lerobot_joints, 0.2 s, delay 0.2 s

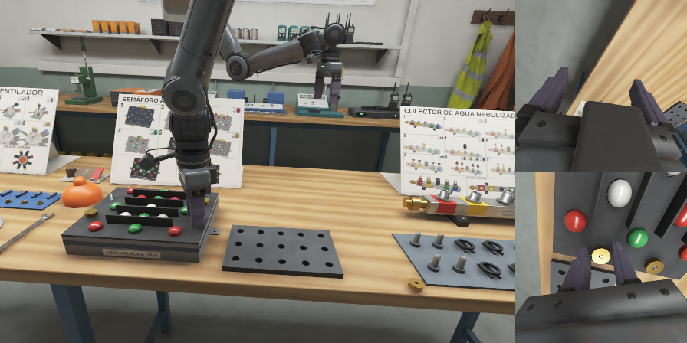R joints -38 85 -70 114 20 -27 73, -59 -435 70, 0 0 -100, -10 100 0, 34. L joints 24 -11 -39 89 16 -115 25, 460 -51 271, 0 0 -100, 0 -100 0, 94. Torso joints 689. Base. Camera -104 -979 399, 30 88 -38, 95 -30 4
{"right_j1.pos": -38.1, "right_j2.pos": 84.8, "right_j3.pos": -69.8, "right_j4.pos": 114.4, "right_j5.pos": 20.5, "right_j6.pos": -27.0, "right_j7.pos": 72.9, "right_grip.pos": 36, "left_j1.pos": 23.7, "left_j2.pos": -11.2, "left_j3.pos": -39.0, "left_j4.pos": 88.7, "left_j5.pos": 15.9, "left_j6.pos": -114.8, "left_j7.pos": 25.3, "left_grip.pos": 100, "t1.pos": 689.4, "forward.pos": 0.0, "left.pos": 0.0, "turn_left.pos": 0.0}

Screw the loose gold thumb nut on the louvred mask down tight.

{"right_j1.pos": -36.7, "right_j2.pos": 84.9, "right_j3.pos": -71.3, "right_j4.pos": 114.3, "right_j5.pos": 20.4, "right_j6.pos": -26.9, "right_j7.pos": 23.8, "right_grip.pos": 36, "left_j1.pos": 23.7, "left_j2.pos": -11.2, "left_j3.pos": -39.0, "left_j4.pos": 88.7, "left_j5.pos": 15.9, "left_j6.pos": -114.8, "left_j7.pos": 25.3, "left_grip.pos": 100, "t1.pos": 689.4, "forward.pos": -0.2, "left.pos": 0.1, "turn_left.pos": 0.0}
